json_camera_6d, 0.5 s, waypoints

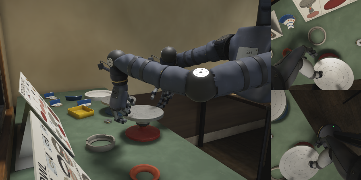R 97 53 1021, -48 81 -33, 48 56 67, 61, tips 15 9 124, 24 85 126, 6 84 125, -10 40 66, -22 39 60. L -32 85 889, 48 56 67, 48 -81 33, 61, tips 15 -9 124, 24 -85 126, 6 -85 125, -10 -40 66, -21 -39 60. Base. Camera 434, 0 -97 -24
{"right": {"position": [0.097, 0.053, 1.021], "rotation": [-0.729, -0.169, 0.663, 0.483, 0.560, 0.674], "gripper": 0.061, "thumb": [0.015, 0.009, 0.124], "index": [0.024, 0.085, 0.126], "middle": [0.006, 0.084, 0.125], "ring": [-0.010, 0.040, 0.066], "little": [-0.022, 0.039, 0.060]}, "left": {"position": [-0.032, 0.085, 0.889], "rotation": [-0.729, -0.168, 0.663, 0.485, -0.811, 0.327], "gripper": 0.061, "thumb": [0.015, -0.009, 0.124], "index": [0.024, -0.085, 0.126], "middle": [0.006, -0.085, 0.125], "ring": [-0.010, -0.040, 0.066], "little": [-0.021, -0.039, 0.060]}, "base": [0.000, 0.000, 0.000]}

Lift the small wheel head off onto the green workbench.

{"right": {"position": [0.094, 0.084, 1.029], "rotation": [-0.729, -0.169, 0.663, 0.483, 0.559, 0.674], "gripper": 0.046, "thumb": [0.015, 0.017, 0.124], "index": [0.024, 0.077, 0.126], "middle": [0.006, 0.075, 0.125], "ring": [-0.010, 0.041, 0.066], "little": [-0.021, 0.039, 0.060]}, "left": {"position": [-0.024, 0.114, 0.907], "rotation": [-0.729, -0.170, 0.663, 0.485, -0.811, 0.326], "gripper": 0.046, "thumb": [0.015, -0.016, 0.124], "index": [0.024, -0.077, 0.126], "middle": [0.006, -0.076, 0.125], "ring": [-0.010, -0.041, 0.066], "little": [-0.021, -0.039, 0.060]}, "base": [0.000, 0.000, 0.000]}
